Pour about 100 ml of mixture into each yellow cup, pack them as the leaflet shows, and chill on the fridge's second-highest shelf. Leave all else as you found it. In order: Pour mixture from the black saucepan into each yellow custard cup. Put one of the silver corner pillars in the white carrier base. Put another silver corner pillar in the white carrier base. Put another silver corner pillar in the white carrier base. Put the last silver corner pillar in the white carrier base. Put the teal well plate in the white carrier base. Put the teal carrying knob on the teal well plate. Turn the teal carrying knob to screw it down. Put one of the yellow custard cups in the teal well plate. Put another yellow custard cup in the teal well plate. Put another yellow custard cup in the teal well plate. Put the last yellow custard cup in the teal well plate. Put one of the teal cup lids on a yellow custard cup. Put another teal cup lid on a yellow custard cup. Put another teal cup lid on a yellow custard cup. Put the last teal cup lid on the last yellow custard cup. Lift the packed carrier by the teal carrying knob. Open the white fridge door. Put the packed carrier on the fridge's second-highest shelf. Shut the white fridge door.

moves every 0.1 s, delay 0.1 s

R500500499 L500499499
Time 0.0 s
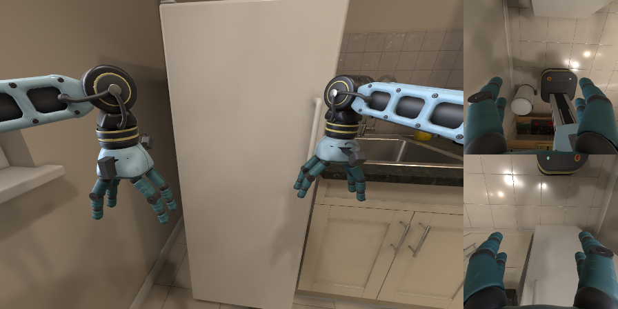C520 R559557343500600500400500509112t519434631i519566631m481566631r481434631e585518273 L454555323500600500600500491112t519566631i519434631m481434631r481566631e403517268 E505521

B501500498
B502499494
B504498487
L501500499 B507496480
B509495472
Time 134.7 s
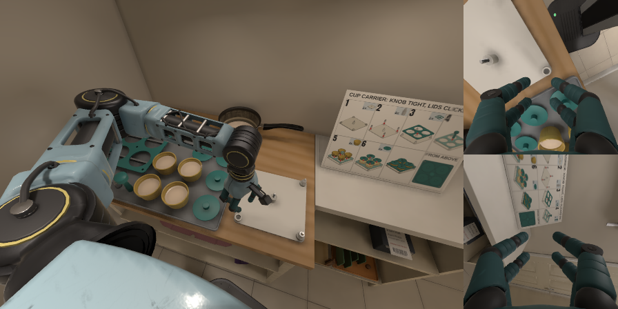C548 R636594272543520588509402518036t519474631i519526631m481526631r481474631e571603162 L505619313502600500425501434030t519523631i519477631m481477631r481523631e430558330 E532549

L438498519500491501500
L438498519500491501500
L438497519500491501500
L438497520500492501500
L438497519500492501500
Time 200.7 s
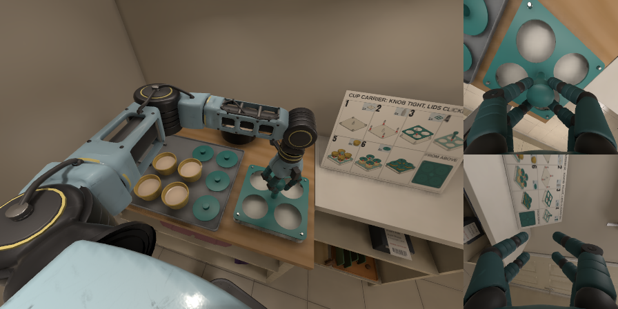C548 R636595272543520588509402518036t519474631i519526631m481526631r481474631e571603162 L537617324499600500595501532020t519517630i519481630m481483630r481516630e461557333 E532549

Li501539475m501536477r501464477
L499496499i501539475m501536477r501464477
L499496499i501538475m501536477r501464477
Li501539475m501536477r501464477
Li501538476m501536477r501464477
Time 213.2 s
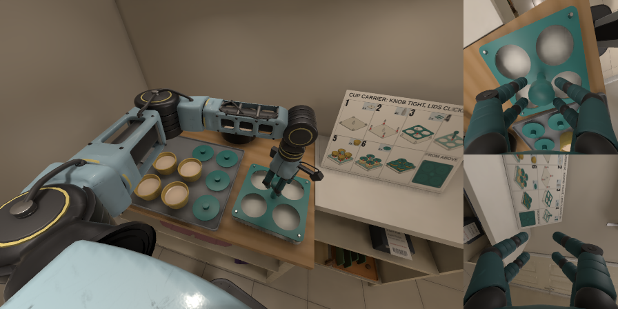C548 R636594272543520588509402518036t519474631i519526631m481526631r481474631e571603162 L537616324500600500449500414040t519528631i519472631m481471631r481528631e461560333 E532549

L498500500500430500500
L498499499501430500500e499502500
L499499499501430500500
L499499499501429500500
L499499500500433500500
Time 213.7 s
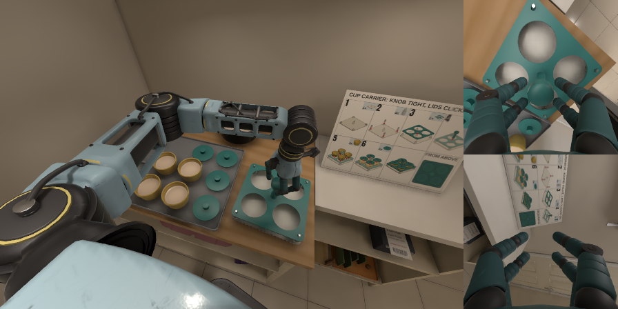C548 R636594272543520588509402518036t519474631i519526631m481526631r481474631e571603162 L537616324500600500549500413040t519528631i519472631m481471631r481528631e461562333 E532549

L499500500500452500500
hold
L499500499
Lt500495500i500505500m500504500r500495500
hold
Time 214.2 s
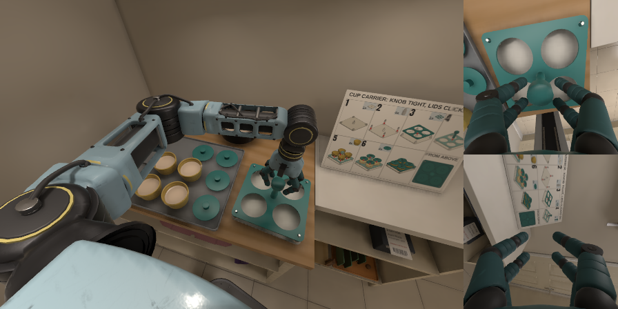C548 R636594272543520588509402518036t519474631i519526631m481526631r481474631e571603162 L537616324500600500586500449040t519528631i519472631m481472631r481528631e461563333 E532549

Lm500504500r500495500
Lt500496500i500505500m500504500r500495500
Lt500496500i500504500m500504500r500495500
Lt500496500i500504500m500504500r500495500
Lt500496500i500505500m500504500r500495500
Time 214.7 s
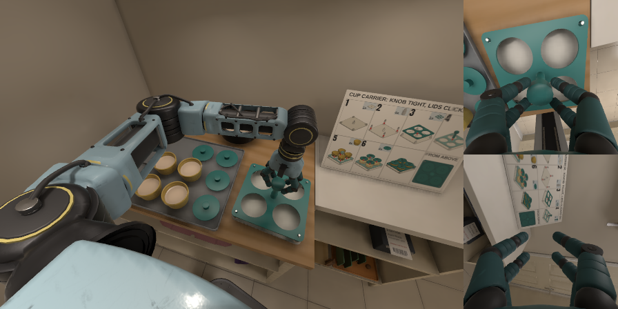C548 R636594272543520588509402518036t519474631i519526631m481526631r481474631e571603162 L537616324500600500586500449027t519522631i519478631m481477631r481522631e461563333 E532549

Lt500496500i500499500m500499500r500500499
Lt500496500i500499500r500501500
Lt500491497i500516495m500516495r500484494
Lt500482492i500531486m500531487r500469486
Lt500482491i500532484m500532485r500469485
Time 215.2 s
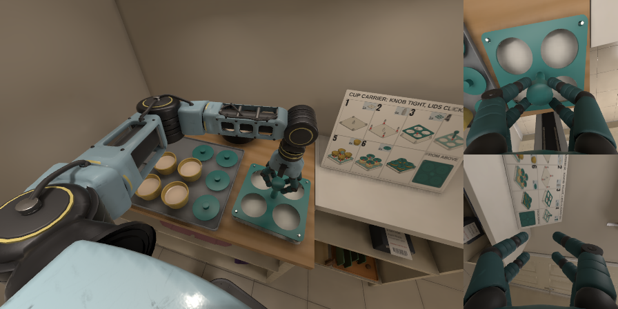C548 R636594272543520588509402518036t519474631i519526631m481526631r481474631e571603162 L537616324500600500586500449020t519516631i519480631m481479631r481518631e461563333 E532549

L499499500500503500500i500529485m500529486r500471486
L499499500500523500500
L499499500500545499500t499485493e500493501
L499499500500562499500
L499499500500569499500t499482491i500532482m500532483r500468482
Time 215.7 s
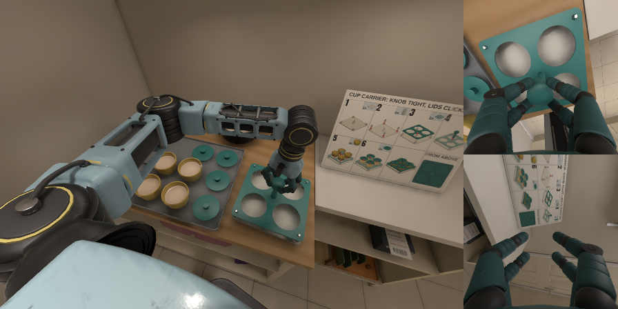C548 R636594272543520588509402518036t519474631i519526631m481526631r481474631e571603162 L537616324500600500566500425017t519515630i519482630m481480630r481518631e461562333 E532549

L499499500500571500500t499479490i500535480m500535481r500464479
L499499500500571500500t499477487i500538476m500538477r500461475
L499498500500571500500t499477488
L500498500500571499500e499494501
L500498500499571499500
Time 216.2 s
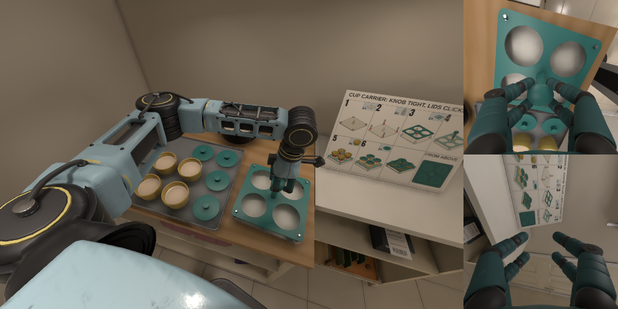C548 R636594272543520588509402518036t519474631i519526631m481526631r481474631e571603162 L537616324499600500469500405016t519515629i519483630m481481630r481518630e461561333 E532549

L500498500499571499500
L499498500499570500500
L499498500500570500500e499494501
L499498500500570500500
L499498500500571500500
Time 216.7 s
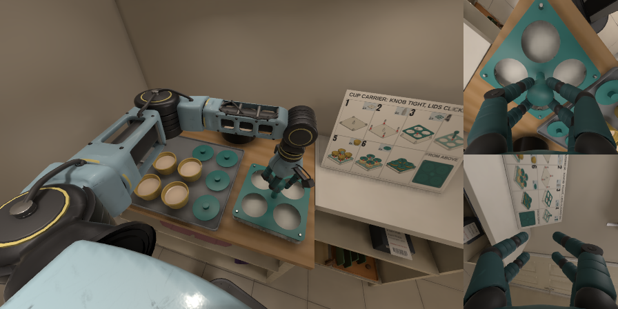C548 R636594272543520588509402518036t519474631i519526631m481526631r481474631e571604162 L537616324500600500402500479016t519515629i519483630m481481630r481518630e461559333 E532549

L499498499499571500500
L499498499499571500500e501496500
L499498499499571500500
L499498499500571500500
L499498499500571500500
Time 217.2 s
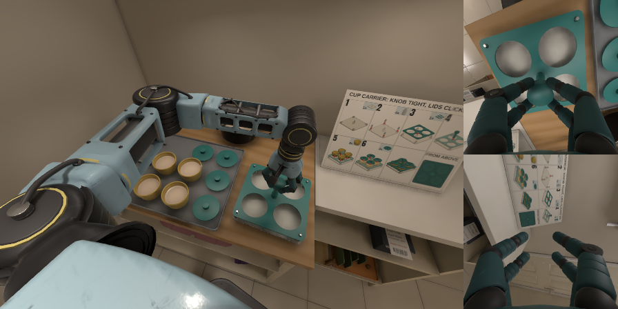C548 R636594272543520588509402518036t519474631i519526631m481526631r481474631e571603162 L537616324500600500433500574016t519515629i519483630m481481630r481518630e461558333 E532549

L499498499500570500500e503496500
L499498499500570500500
L499498499500571500500
L499498499500571500500
L499498499500571501500e503495500
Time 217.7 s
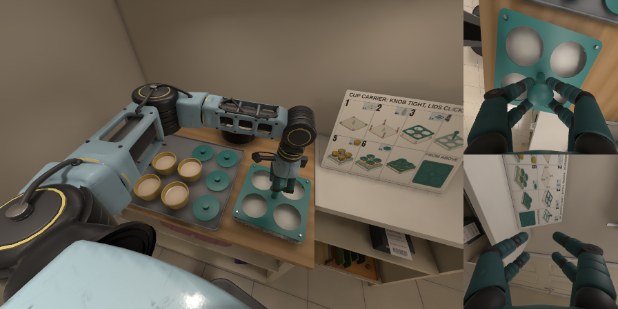C548 R636594272543520588509402518036t519474631i519526631m481526631r481474631e571603162 L537616324500600500530500595016t519515629i519483630m481481630r481518630e461557333 E532549

L499498499500570500500
L499498499501567500500
L499498499501548500500
hold
L499498499500508500500
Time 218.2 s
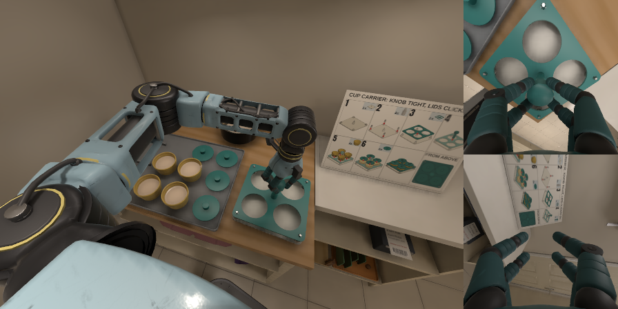C548 R636595272543520588509402518036t519474631i519526631m481526631r481474631e571603162 L537616324500600500594500535016t519515629i519483630m481481630r481517630e461556333 E532549

Lt499483492i501531483m501531484r501467482
Lt499485494i501527486m501527487r501471485
Lt499489496i501521491m501521491r501477490
Lt500496499i500508498m500508498r500492498
Lt500501500i500499500m500499500r500501500
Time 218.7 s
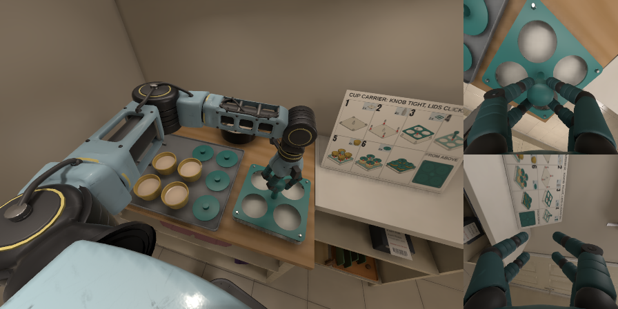C548 R636595272543520588509402518036t519474631i519526631m481526631r481474631e571603162 L537616324500600500595500532017t519516630i519482630m481481630r481518631e461556333 E532549

Lt500503500i500497500m500497500r500503500
Lt500504499i500496499m500496499r500504499
Lt499510500i500491500m500491500r500508500
Lt499511501i500491500m500490500r500509500
Lt499508501i500493500m500496500r500506500
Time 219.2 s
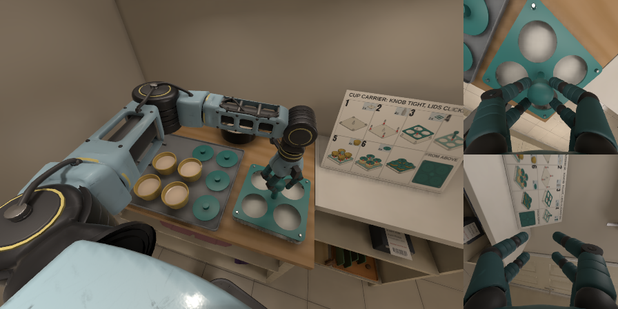C548 R636595272543520588509402518036t519474631i519526631m481526631r481474631e571603162 L537616324500600500595500532031t519523630i519476631m481474630r481524631e461556334 E532549

Lt500503500i500497500m500499500r500502500
Lt500499500
L498499500500496500500t500499500i500501500
L498499500500477500500
L499499499500455500500e500500500
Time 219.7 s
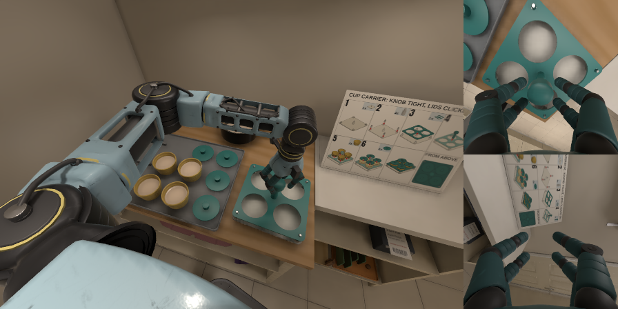C548 R636595272543520588509402518036t519474631i519526631m481526631r481474631e571603162 L537616324500600500595500533041t519528631i519471631m481471631r481528631e461556334 E532549

L499500499501438500500
L499500499501431500500
L499500500500430500500e500501500
L499499500500429500500
L499499500500429500500
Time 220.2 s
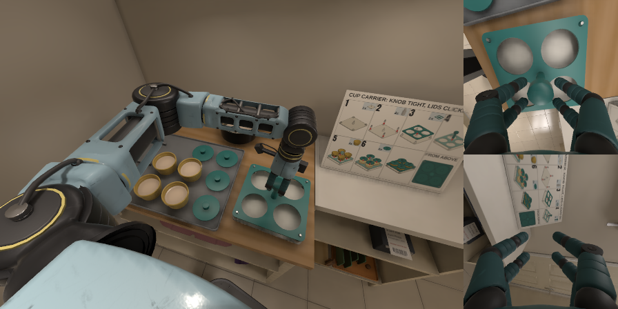C548 R636594272543520588509402518036t519474631i519526631m481526631r481474631e571603162 L537616324500600500531500595040t519528631i519472631m481471631r481528631e461557334 E532549

L499499499500429500500
L499500499500430500500e499501500
L499500499500430500500
L499499500500429500500
L499500499500429500500
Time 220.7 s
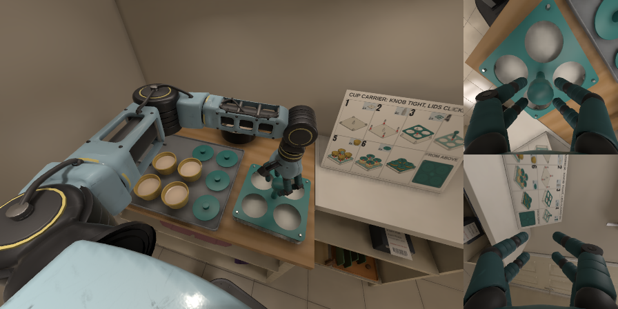C548 R636594272543520588509402518036t519474631i519526631m481526631r481474631e571603162 L537616324500600500433500574040t519528631i519472631m481471631r481528631e461558333 E532549

L499500500500429500500
L499500500500430500500e499501500
L499499500500430500500
L499499499501430500500
L498499499501429500500
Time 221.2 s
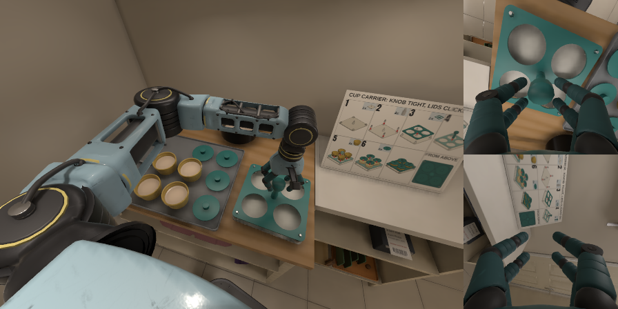C548 R636595272543520588509402518036t519474631i519526631m481526631r481474631e571603162 L537616324500600500402499480040t519528631i519472631m481471631r481528631e461559333 E532549

L499500499501429500500
L499500500500429499500e498502500
L499500500500430499500
L498500500500430500500
L499499499500430500500
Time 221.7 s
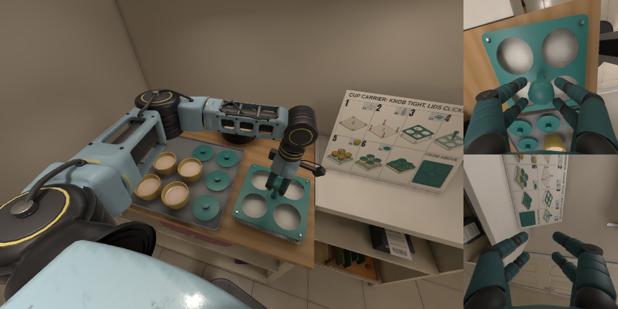C548 R636595272543520588509402518036t519474631i519526631m481526631r481474631e571603162 L537616324500600500459500409040t519528631i519472631m481471631r481528631e461560333 E532549

L499499499500429500500
L499499499501429500500e501505499
L499500499501429500500
L499500499501434500500
L499499500500453500500e500501500
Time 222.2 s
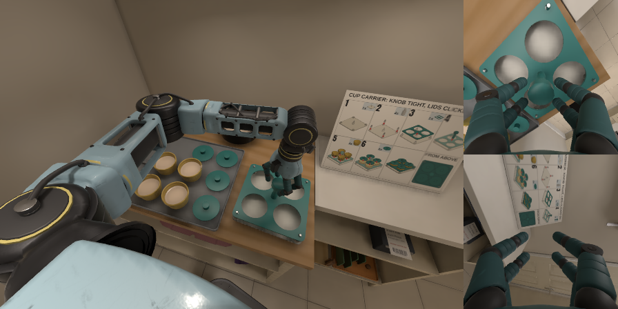C548 R636595272543520588509402518036t519474631i519526631m481526631r481474631e571603162 L537616324500600500566500425040t519528631i519472631m481471631r481528631e461563333 E532549

L499499500500475500500
hold
Lt500496500i500504500m500504500r500495500
hold
Lt500496500i500504500
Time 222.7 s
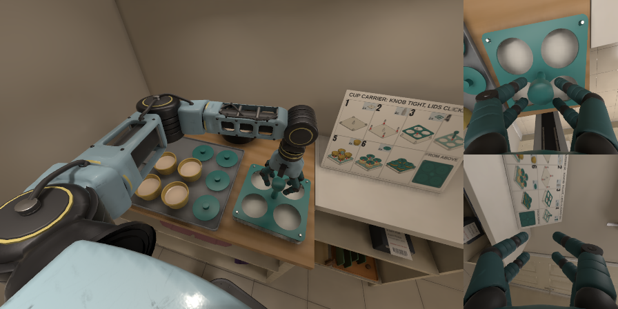C548 R636594272543520588509402518036t519474631i519526631m481526631r481474631e571603162 L537616324500600500586500450037t519526631i519473631m481473631r481526631e461563333 E532549

Lt500496500i500504500m500504500r500496500
Lt500496500i500504500m500504500r500496500
Lt500496500i500504500r500496500
Lt500496500i500504500m500504500r500496500
Lt500496500i500504500r500501500
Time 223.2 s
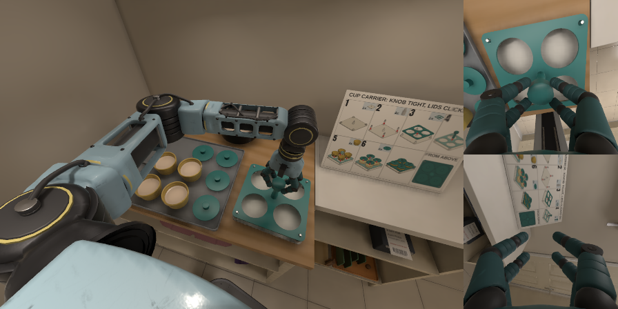C548 R636594272543520588509402518036t519474631i519526631m481526631r481474631e571603162 L537616324500600500586500449026t519521631i519478631m481478631r481521631e461563333 E532549

Lt500501500i500500501m500499500r500499500
Lt500491496i500515494m500515495r500484494
Lt500481492i500529486m500529487r500469485
Lt500481492i500529486m500529487
L498500500r500471486
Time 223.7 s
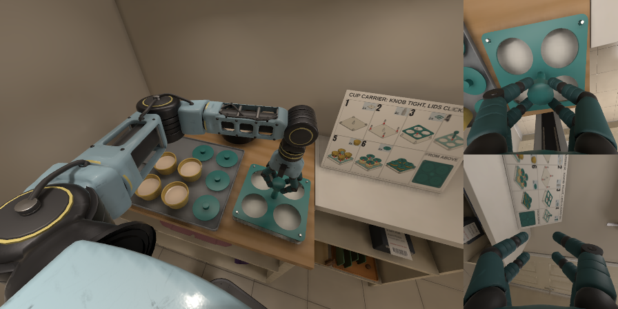C548 R636594272543520588509402518036t519474631i519526631m481526631r481474631e571603162 L537616324500600500586500449018t519517630i519482630m481481630r481518630e461563333 E532549

L498504500m500528487r500471486
L498507499500504500500t499483493i500528486m500528486r500470485
L499508499500523500500t499481491i500530484m500530484r500468483
L499508500500545500500t499479490i500533481m500533482r500465480
L499508500500562500500t499477489i500536478m500536479r500462477
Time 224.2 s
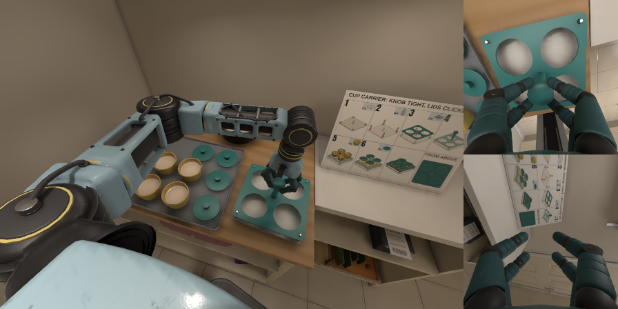C548 R636595272543520588509402518036t519474631i519526631m481526631r481474631e571604163 L537616324500600500579500438017t520516629i519483630m481482630r481518630e462563333 E532549

L498507500500569500500t499477489e498496501
L498507500500571500500
L498507500499571500500
L498507500499571500500
L498507500499571500500
